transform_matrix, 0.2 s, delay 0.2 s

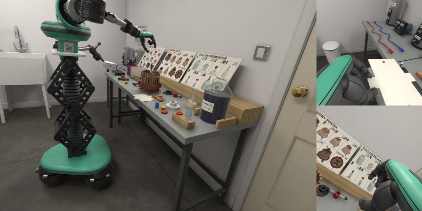R 466 -258 1148, 51 0 -86, 86 0 51, 32, tips 15 14 124, 15 79 125, 6 44 74, -10 40 66, -22 39 59. L 339 661 937, 67 0 -74, 0 -100 0, 13, tips 15 -26 124, 15 -64 125, 6 -44 63, -10 -42 56, -22 -42 51. Base. Camera -87 -1326 1184, 49 80 -35, 87 -49 10
right matrix: 0.000 0.861 0.508 0.466 1.000 -0.003 0.004 -0.258 0.005 0.508 -0.861 1.148; gripper: 0.032; thumb: 0.015 0.014 0.124; index: 0.015 0.079 0.125; middle: 0.006 0.044 0.074; ring: -0.010 0.040 0.066; little: -0.022 0.039 0.059
left matrix: 0.740 0.002 0.673 0.339 0.002 -1.000 0.001 0.661 0.673 0.000 -0.740 0.937; gripper: 0.013; thumb: 0.015 -0.026 0.124; index: 0.015 -0.064 0.125; middle: 0.006 -0.044 0.063; ring: -0.010 -0.042 0.056; little: -0.022 -0.042 0.051
base: 0.000 0.000 0.000

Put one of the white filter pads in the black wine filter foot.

right matrix: 0.000 0.862 0.508 0.466 1.000 -0.003 0.004 -0.258 0.005 0.508 -0.862 1.147; index: 0.015 0.080 0.125; little: -0.021 0.039 0.059
left matrix: 0.731 0.011 0.682 0.403 0.009 -1.000 0.007 0.671 0.682 0.001 -0.731 0.926; gripper: 0.000; thumb: 0.019 -0.059 0.111; index: 0.021 -0.032 0.111; middle: 0.006 -0.044 0.064; ring: -0.010 -0.041 0.056; little: -0.021 -0.041 0.052
